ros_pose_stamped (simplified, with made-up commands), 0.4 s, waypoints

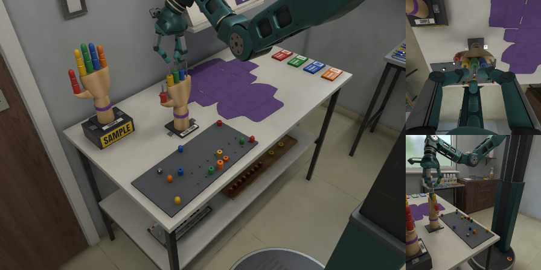R 616 -1 300, 0 0 -100, -48 -88 0, 20, tips 0 -18 151, 16 9 152, -16 9 151. Base. Camera -147 542 790, 57 -49 -66, -66 -75 -1
pose: {position: {x: 0.6164, y: -0.0008, z: 0.2996}, orientation: {x: -0.969, y: 0.246, z: 0.000, w: 0.001}}
gripper: {position: 0.0200}
thumb: {thumb_x: 0.0000, thumb_y: -0.0184, thumb_z: 0.1514}
index: {index_x: 0.0159, index_y: 0.0092, index_z: 0.1518}
middle: {middle_x: -0.0158, middle_y: 0.0091, middle_z: 0.1515}
base: {forward: 0.0000, left: 0.0000, turn_left: 0.000}

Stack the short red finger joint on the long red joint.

pose: {position: {x: 0.5748, y: -0.0201, z: 0.3110}, orientation: {x: -0.936, y: 0.353, z: 0.001, w: 0.000}}
gripper: {position: 0.0258}
thumb: {thumb_x: 0.0000, thumb_y: -0.0206, thumb_z: 0.1524}
index: {index_x: 0.0181, index_y: 0.0103, index_z: 0.1528}
middle: {middle_x: -0.0180, middle_y: 0.0102, middle_z: 0.1525}
